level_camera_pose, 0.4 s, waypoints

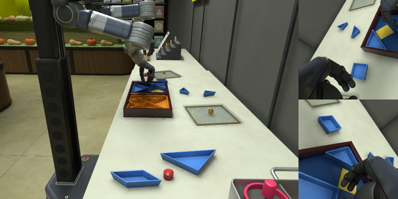R -14 366 1241, -2 100 -3, 84 3 54, 14, tips 15 32 124, 24 61 125, 7 61 125, -10 41 64, -22 40 58. L -13 249 1529, -7 100 5, -80 -8 59, 14, tips 15 -33 124, 23 -61 125, 7 -62 126, -10 -40 66, -22 -39 59. Base. Camera 445, 0 36 93, 100 -1 0
R496592560498600497584503554014t500500500i500500500m500500500r500500500l500500500 L497562632493600505420492559014t500500500i500500500m500500500r500500500l500500500 B500500500

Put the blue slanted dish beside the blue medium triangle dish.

R508591523503600499598498518015t500499500i500501500r500500501l501500501 Lt500499500
